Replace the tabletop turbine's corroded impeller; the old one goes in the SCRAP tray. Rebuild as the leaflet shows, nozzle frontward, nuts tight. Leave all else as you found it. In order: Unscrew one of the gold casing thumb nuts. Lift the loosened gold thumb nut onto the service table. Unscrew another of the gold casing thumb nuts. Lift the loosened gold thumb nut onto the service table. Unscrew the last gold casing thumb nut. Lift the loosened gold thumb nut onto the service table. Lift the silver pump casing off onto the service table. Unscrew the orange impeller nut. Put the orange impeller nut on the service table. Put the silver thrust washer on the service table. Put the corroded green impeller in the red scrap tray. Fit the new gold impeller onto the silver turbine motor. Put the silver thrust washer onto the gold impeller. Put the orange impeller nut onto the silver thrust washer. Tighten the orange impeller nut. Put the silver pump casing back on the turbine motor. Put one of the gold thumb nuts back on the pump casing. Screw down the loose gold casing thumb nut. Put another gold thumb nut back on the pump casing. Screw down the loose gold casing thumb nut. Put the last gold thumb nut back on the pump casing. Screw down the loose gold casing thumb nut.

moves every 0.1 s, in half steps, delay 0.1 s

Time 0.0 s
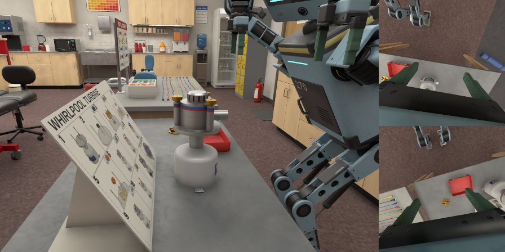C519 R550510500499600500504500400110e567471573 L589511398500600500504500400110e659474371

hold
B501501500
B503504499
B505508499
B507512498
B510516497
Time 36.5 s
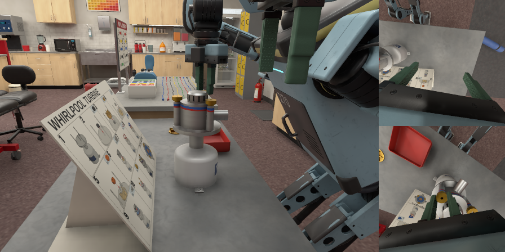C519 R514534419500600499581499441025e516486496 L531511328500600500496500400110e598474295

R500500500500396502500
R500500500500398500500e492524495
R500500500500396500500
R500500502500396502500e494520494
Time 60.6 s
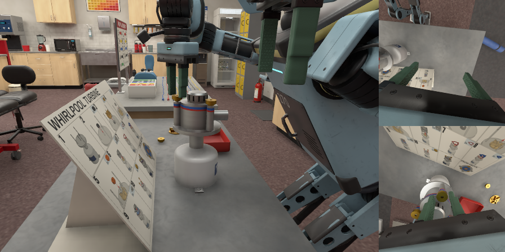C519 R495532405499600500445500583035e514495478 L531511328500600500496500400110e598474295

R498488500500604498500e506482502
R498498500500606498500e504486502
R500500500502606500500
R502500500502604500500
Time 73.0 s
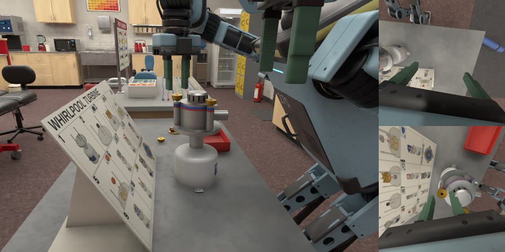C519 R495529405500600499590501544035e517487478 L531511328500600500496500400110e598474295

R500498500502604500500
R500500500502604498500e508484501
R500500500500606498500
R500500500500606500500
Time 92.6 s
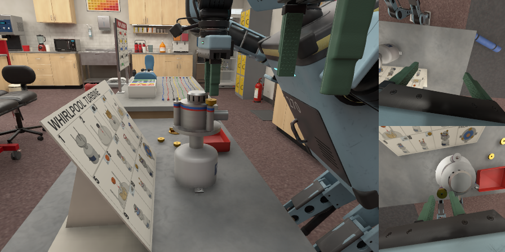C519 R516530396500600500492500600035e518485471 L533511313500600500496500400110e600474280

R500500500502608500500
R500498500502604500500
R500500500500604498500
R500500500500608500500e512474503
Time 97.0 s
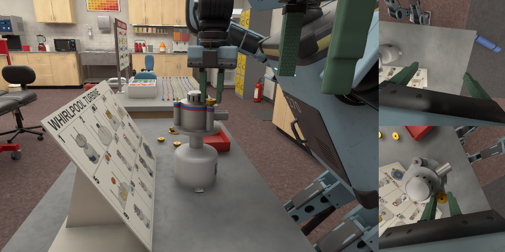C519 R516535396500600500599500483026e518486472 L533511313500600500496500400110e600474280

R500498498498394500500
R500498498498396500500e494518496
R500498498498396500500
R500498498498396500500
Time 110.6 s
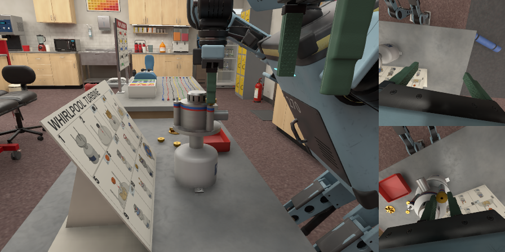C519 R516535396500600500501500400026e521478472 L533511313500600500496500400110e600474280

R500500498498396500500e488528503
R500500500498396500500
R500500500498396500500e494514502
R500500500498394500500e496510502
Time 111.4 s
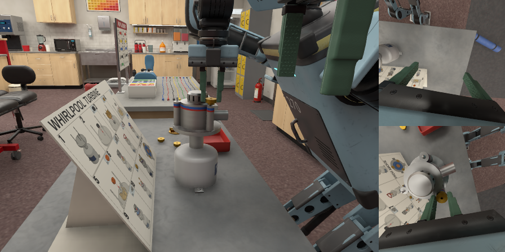C519 R516535396500600500600500502026e517487472 L533511313500600500496500400110e600474280

R500500500500394500500e494520496
R500500500500396500500
R500500500500396500500
R500500500498396500500e496514498
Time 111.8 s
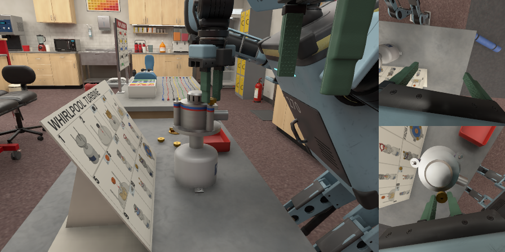C519 R516535396500600500568500573026e516492471 L533511313500600500496500400110e600474280

R500500500498394500500
R500500500498396500500e498508500
R500500500498396500500e500502502
R500498500498396502500e502492502
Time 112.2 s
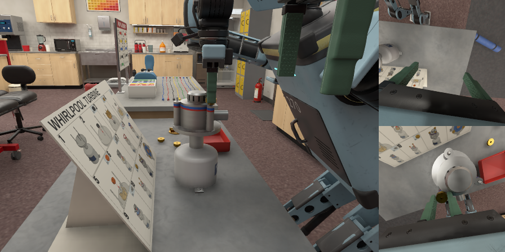C519 R516535396500600501496499600026e515495470 L533511313500600500496500400110e600474280

R500498498498394502500e502492506
R500496498498394500500
R500494498498396500500e498508498
R500492498498396500500
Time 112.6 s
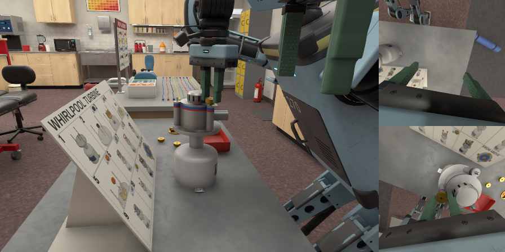C519 R516535396500600501425499567026e515495470 L533511313500600500496500400110e600474280

R500492498498402500500
R500492498498440500500
R500492498498480498500
hold
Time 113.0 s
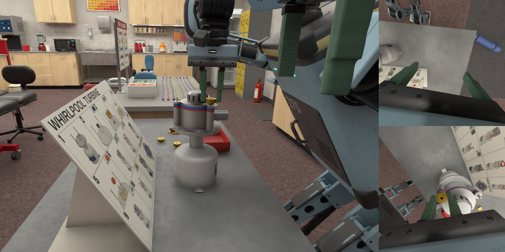C519 R516534396499600501401499517026e515498470 L533511313500600500496500400110e600474280

R500492498498500500500
hold
R500490498498500500510
R500478498498500500508
R500466500500510500500e506474498
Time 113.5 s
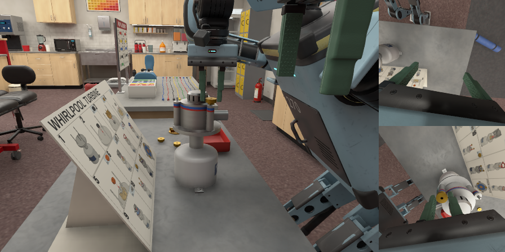C519 R516533395500600500401500516035e515498470 L533511313500600500496500400110e600474280

R500478500502548500500e506474498
R500490500500588500500e511456511
R500498500500608500500e513452511
R500500502500612498500e511462509
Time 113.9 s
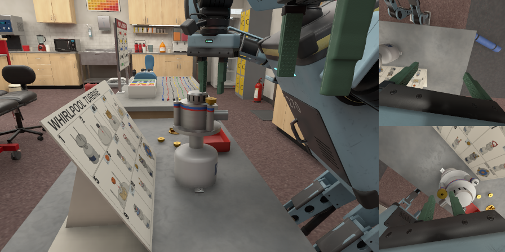C519 R516529395499600500418500558034e516491470 L533511313500600500496500400110e600474280

R500500500500610498500
R500500500500610500500e510474503
R500500500502610500500
R500498500502612500500
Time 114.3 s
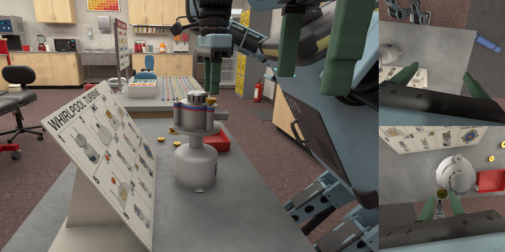C519 R516529395500600500488500599034e519484471 L533511313500600500496500400110e600474280

R500500500500608500500
R500500500500602500500
R500500500500604500500e510476501
R500500498500610500500
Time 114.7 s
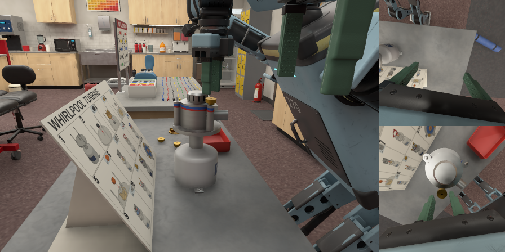C519 R516529396499600500564500577034e520480472 L533511313500600500496500400110e600474280

R500500500500612498500e516468501
R500500500500610498500
R500500500500610500500e520466497
R500500500500610500500
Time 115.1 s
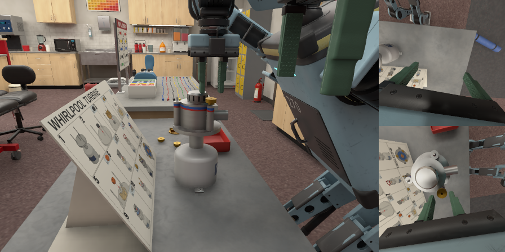C519 R516529395500600500600500504034e524474472 L533511313500600500496500400110e600474280

R500500500500612500500e524464496
R500500500500612498500
R500500500500610498500e527466492
R500500500502610500500
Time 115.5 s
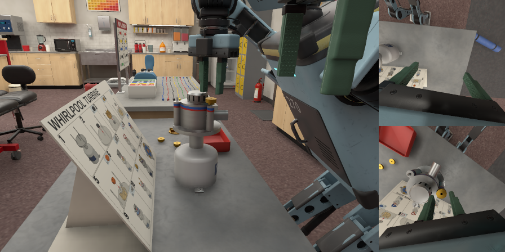C519 R516529395500600500569500427034e528466471 L533511313500600500496500400110e600474280

R500498500502606500500
R500498500500600500500e512484497
R500500502500598500500e502496502
R500502500500598500500e496504504
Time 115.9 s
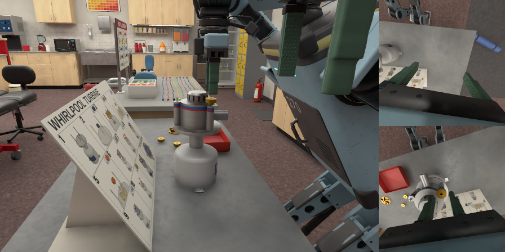C519 R516529395500600500497500400034e533460469 L533510313500600500496500400110e600474280

R500506500500584500500
R500524500500546500500e490512501
R500536500500514500500e478528505
R498526500
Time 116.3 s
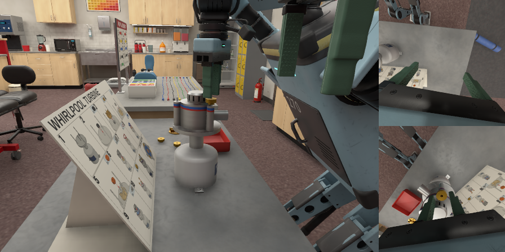C519 R516533395500600500450500413034e532462469 L533511313500600500496500400110e600474280

hold
hold
R502500500
R502500500500498500482
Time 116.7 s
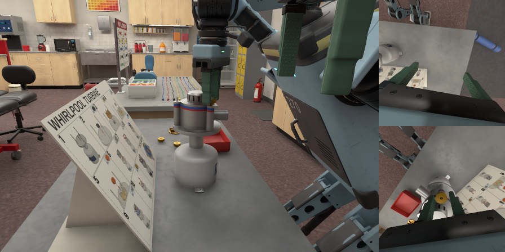C519 R516535395500600500450500413034e530464469 L533511313500600500496500400110e600474280

R500500500500496500500e494508504
R500500500500482500500e479526509
R500500500500444500500e461554515
R500500500500412500500
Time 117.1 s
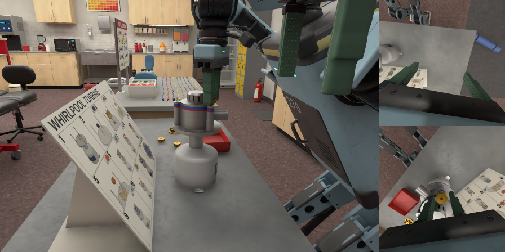C519 R516534395500600500461500408032e528467470 L533511313500600500496500400110e600474280

R498500500498400500500
R498500500498398500500
R498500498498398500500e486528501
R498500498498400500500
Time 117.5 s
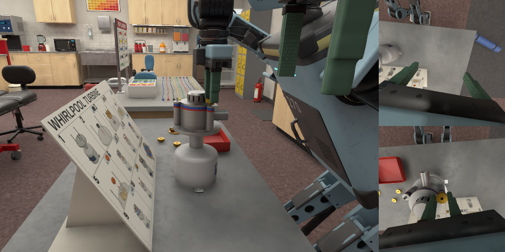C519 R516534396500600500535500406026e522477472 L533511313500600500496500400110e600474280

R498500498500400500500
R500500500500398500500e490522497
R500500498498396500500
R500500498498398500500e496510500
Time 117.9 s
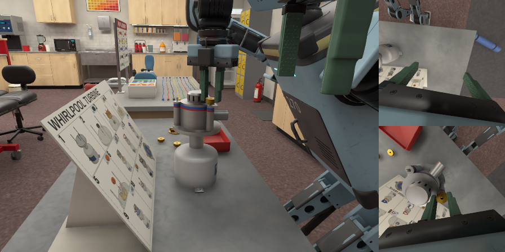C519 R516534396500600500590500456025e519483472 L533511313500600500496500400110e600474280

R500500498498398500500
R500500498498398502500
R500500500498398500500e492522499
R500500500500398500500
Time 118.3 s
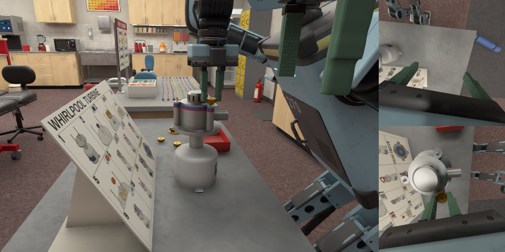C519 R516534396500600500595500532025e518487472 L533511313500600500496500400110e600474280

R500500498500398502500
R500500498498400500500e494520498
R500500500498398500500
R500500500498398500500e496514500
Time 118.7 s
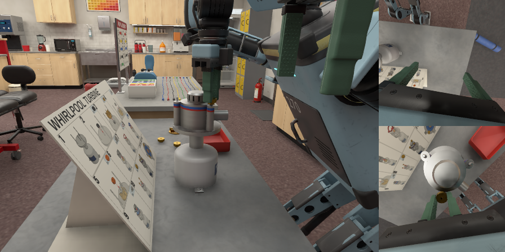C519 R516534396500600500546500589025e516491471 L533511313500600500496500400110e600474280

R500500500500398502500
R500500500500398502500
R500500500500398500500e500500498
R500498500498400500500e504484504
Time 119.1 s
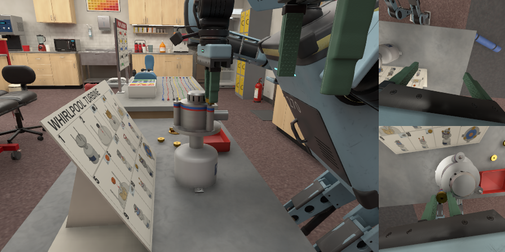C519 R516534396500600500470500595025e515495470 L533511313500600500496500400110e600474280

R500496500498398500500
R500494500498398500500
R500496500500398500500e496516494
R500498500500412500500
